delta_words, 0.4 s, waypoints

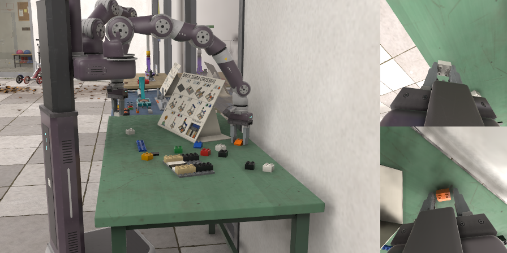R 208 463 1808, -1 100 0, 81 1 -58, 46. L -368 412 2209, 0 100 1, 89 0 -45, 31. Base. Camera 480, 0 22 98, 100 0 0

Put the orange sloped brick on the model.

R up 2 tipaway 0 close 46 L right 0 tipaway 0 close 31 B500500500
